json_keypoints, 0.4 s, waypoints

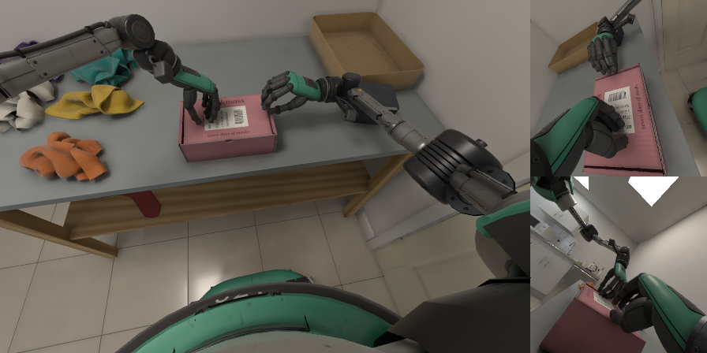R 555 -125 882, 3 82 -57, 2 57 82, 9, tips 16 36 124, 21 59 125, 4 60 126, -13 60 122, -27 63 109. L 550 47 877, -14 12 -98, -33 93 16, 15, tips 15 -32 124, 21 -62 125, 3 -61 126, -12 -63 122, -27 -64 109. Base. Camera 120 -15 1284, 49 -12 -86, -20 -98 2
{"right": {"points": [550.9, -223.6, 950.3, 554.4, -133.1, 870.2, 554.9, -116.8, 893.7], "thumb": [16.0, 36.0, 123.6], "index": [20.7, 59.3, 125.3], "middle": [4.3, 60.0, 125.5], "ring": [-12.8, 60.3, 121.9], "little": [-27.2, 62.5, 109.4]}, "left": {"points": [567.7, 32.6, 994.6, 544.7, 62.9, 879.5, 556.2, 30.6, 873.9], "thumb": [15.1, -31.7, 124.4], "index": [20.9, -61.7, 125.4], "middle": [3.0, -61.0, 125.7], "ring": [-12.1, -62.5, 121.8], "little": [-27.4, -64.5, 109.0]}, "base": [0.0, 0.0, 0.000]}

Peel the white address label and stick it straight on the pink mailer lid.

{"right": {"points": [551.7, -223.5, 943.9, 554.6, -140.3, 853.6, 555.8, -110.4, 896.2], "thumb": [13.1, 12.7, 126.7], "index": [20.7, 59.5, 125.3], "middle": [4.3, 59.4, 125.0], "ring": [-12.8, 60.2, 121.9], "little": [-27.2, 62.4, 109.4]}, "left": {"points": [551.7, 35.7, 988.2, 527.2, 67.4, 873.7, 538.7, 34.6, 867.6], "thumb": [15.3, -32.3, 123.6], "index": [21.2, -61.6, 125.0], "middle": [4.3, -63.3, 126.1], "little": [-27.6, -64.0, 109.0]}, "base": [-0.1, -0.1, 0.000]}
